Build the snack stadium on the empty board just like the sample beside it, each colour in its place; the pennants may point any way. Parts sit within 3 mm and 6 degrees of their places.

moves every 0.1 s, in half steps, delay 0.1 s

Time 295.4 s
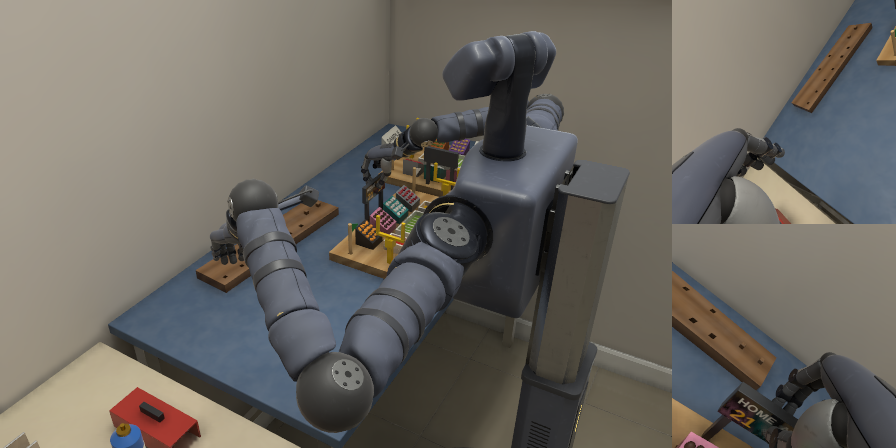C533 R522713634485598510417482553016t515531625i523562625m507561626r490543556l478542551e630660623 L459669470500600500548500412096t515509624i521397625m504397625r488396622l473401605e498650380

Rl500499503
Rm500500499r500498506l501498505
Rr500500504l501500503
Ri500501501r500500503l500500503
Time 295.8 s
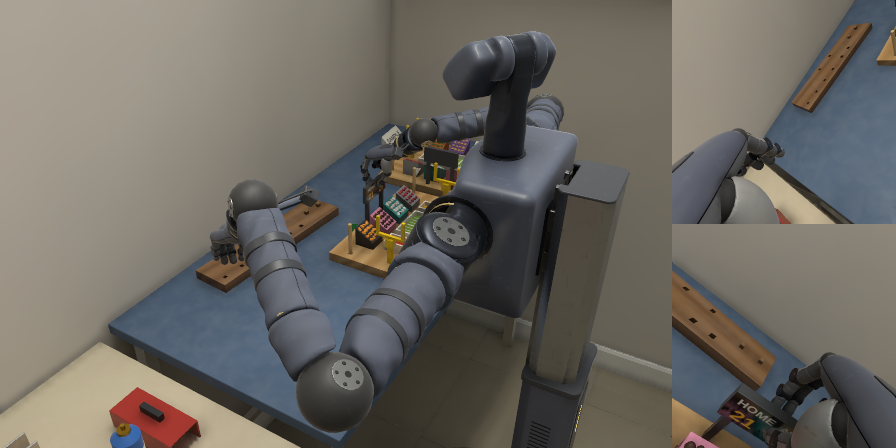C533 R522713634485598510417482553017t515531625i523562625m507563625r490541561l478540555e630660623 L459669470500600500548500412096t515509624i521397625m504397625r488396622l473401605e498650380

Ri500501500r500500502l500500502
Rr500500502
Rt500496500i500504500m500504501l500500501
R499500502i500505500r500500502l500500501
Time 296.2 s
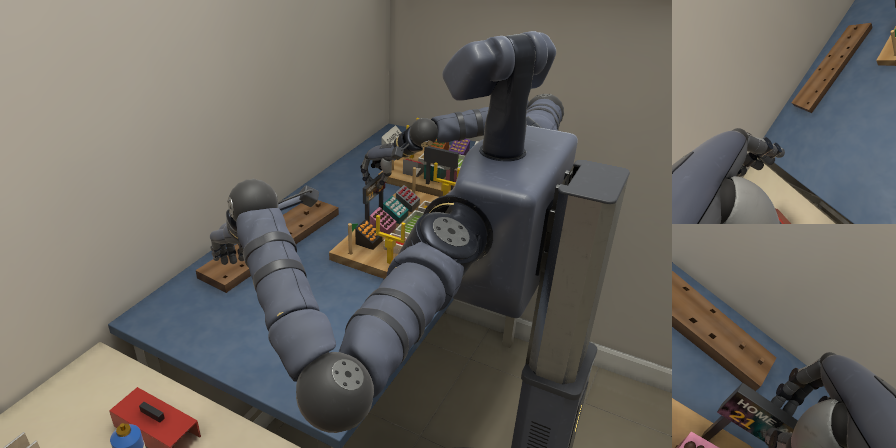C533 R522713634485598510417482553018t515530625i523563625m507563625r490541564l478540558e630660623 L459669470500600500548500412096t515509624i521397625m504397625r488396622l473401605e498650380

Rm500504500
hold
R500498500l501499501
R500490500
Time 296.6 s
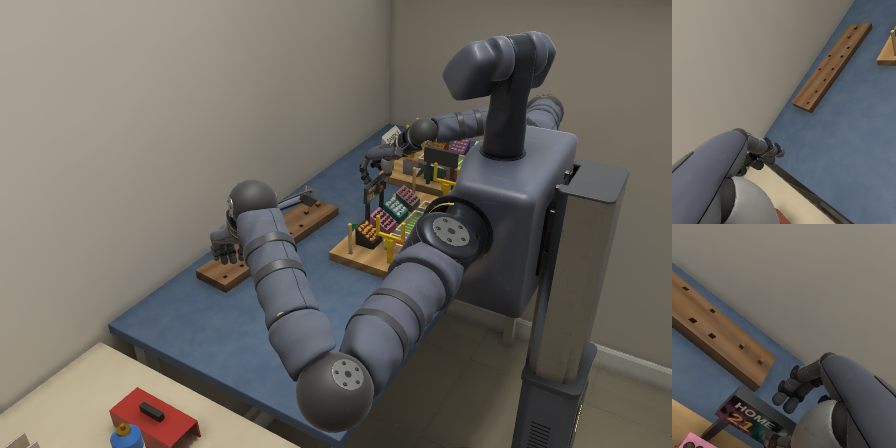C533 R522713634485598510417482553026t515527625i523568625m507567625r490541566l478540559e630660623 L459669470500600500548500412096t515509624i521397625m504397625r488396622l473401605e498650380

R500482500
R500474500
R501466498
R502446494500496500500
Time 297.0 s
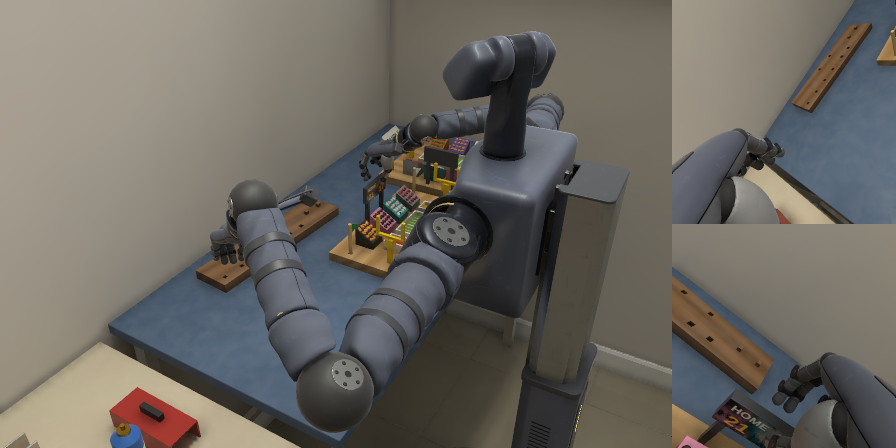C533 R522708634485598510417482553026t515527625i523568625m507568625r490541566l479539559e631659623 L459669470500600500548500412096t515509624i521397625m504397625r488396622l473401605e498650380

R507428488500492500500t500496500i500504500m500504500
R516416467499480497500t500487500i500512500m500512500
R524410445499466497500t500486500i500514500m500514500
R531414431499456497500i500510500
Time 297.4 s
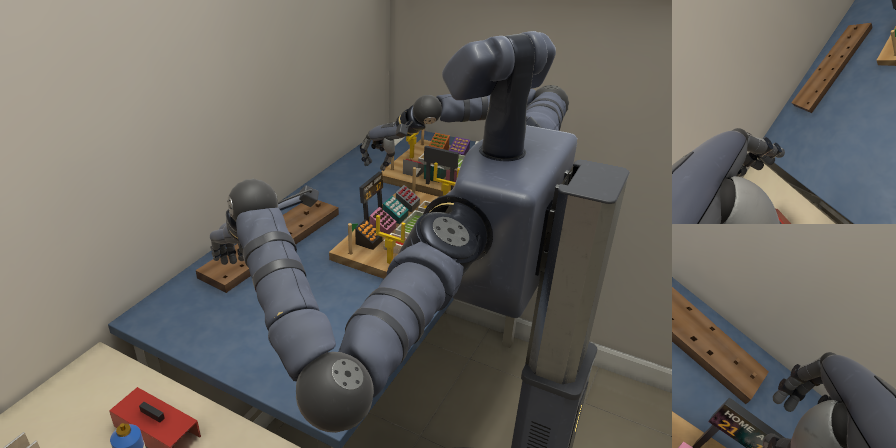C533 R525692629485599508411483543040t515520625i524575625m507575625r490541566l479539559e635650621 L459669470500600500548500412096t515509624i521397625m504397625r488396622l473401605e498650380

R535422419499452497500
R537432414498448495500
R538440412498444495500
R539448410497444497500e521486484
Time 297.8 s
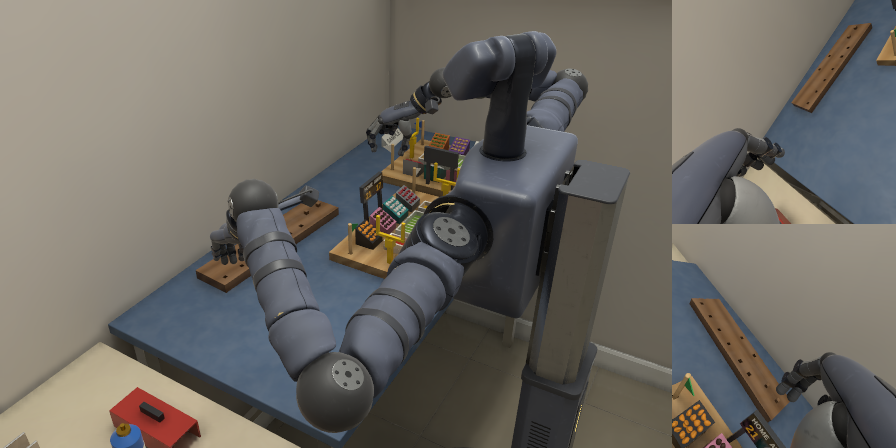C533 R534674608486599501401486503055t515512625i524582625m507582625r490541566l479539559e643640616 L459669470500600500548500412096t515509624i521397625m504397625r488396622l473401605e498650380

R539456410499444497500e512500491
R537468415499446496500e500506500
R531482424499452496500
R524500440499464496500
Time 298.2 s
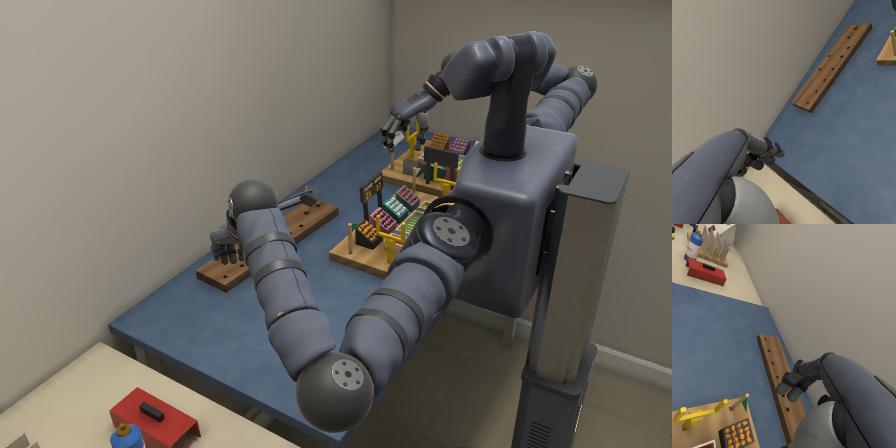C533 R542667590489599497407488465055t515512625i524582625m507582625r490541566l479539559e644641615 L459669470500600500548500412096t515509624i521397625m504397625r488396622l473401605e498650380

R517512459499474497500
R510514478
R502506494498496499500
hold
